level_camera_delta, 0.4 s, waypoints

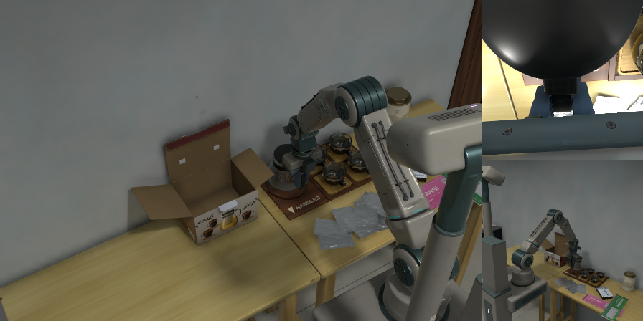R 139 1372 1317, 0 100 0, 86 0 51, 16. Base. Camera 2214, -2 70 72, 100 3 0

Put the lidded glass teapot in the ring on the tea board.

R500502500501500500484 B500500500
